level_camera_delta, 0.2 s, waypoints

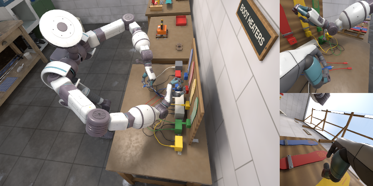R 217 813 696, 96 -14 25, -27 -73 63, 11, tips 24 36 134, 26 80 135, 9 55 93. L -61 969 841, -42 87 -27, -68 -11 72, 0, tips 25 -42 133, 28 -67 136, 9 -56 78. Base. Camera 1127, -9 78 62, 99 11 0

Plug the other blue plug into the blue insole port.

R500500499501499500501t500500500i500500501m500500499 L516483506503468501500t502487494i502511493m500500500 B500500500
